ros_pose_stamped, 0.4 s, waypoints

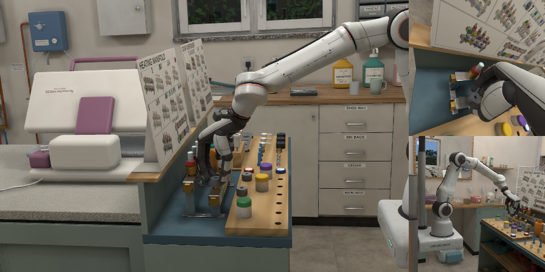R 661 38 971, -1 5 -100, 77 -63 -4, 29, tips 22 42 175, 35 92 177, 8 92 177, -14 60 80, -33 59 72. Base. Camera 450 1349 1435, 17 -95 -25, -98 -17 -5
pose: {position: {x: 0.6609, y: 0.0377, z: 0.9708}, orientation: {x: -0.904, y: -0.427, z: -0.006, w: 0.023}}
gripper: {position: 0.0292}
thumb: {thumb_x: 0.0220, thumb_y: 0.0419, thumb_z: 0.1753}
index: {index_x: 0.0346, index_y: 0.0924, index_z: 0.1773}
middle: {middle_x: 0.0082, middle_y: 0.0925, middle_z: 0.1775}
ring: {ring_x: -0.0143, ring_y: 0.0597, ring_z: 0.0796}
little: {little_x: -0.0326, little_y: 0.0595, little_z: 0.0720}
base: {forward: 0.0000, left: 0.0000, turn_left: 0.000}

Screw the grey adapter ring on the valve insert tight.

pose: {position: {x: 0.6613, y: 0.0368, z: 0.9731}, orientation: {x: -0.888, y: -0.460, z: -0.016, w: 0.022}}
gripper: {position: 0.0281}
thumb: {thumb_x: 0.0217, thumb_y: 0.0430, thumb_z: 0.1758}
index: {index_x: 0.0346, index_y: 0.0923, index_z: 0.1773}
middle: {middle_x: 0.0083, middle_y: 0.0913, middle_z: 0.1772}
ring: {ring_x: -0.0141, ring_y: 0.0598, ring_z: 0.0798}
little: {little_x: -0.0322, little_y: 0.0595, little_z: 0.0719}
base: {forward: 0.0001, left: -0.0001, turn_left: 0.001}
